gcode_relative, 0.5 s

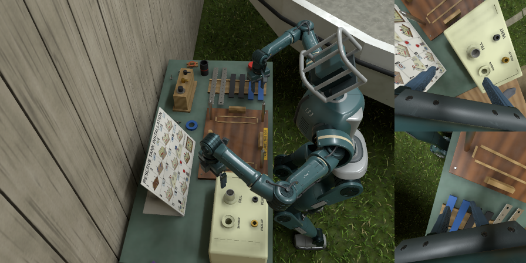R 327 -331 124, 0 0 -100, 83 56 0, 46. L 490 329 292, 0 0 -100, -71 71 0, 110. Base. Camera 354 1143 1593, 14 -61 -78, -99 -12 -8

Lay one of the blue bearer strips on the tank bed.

T1 G91 G1 X-11.7 Y-45.1 Z-39.3 A-0.2 B0.0 C-20.3 S45.6
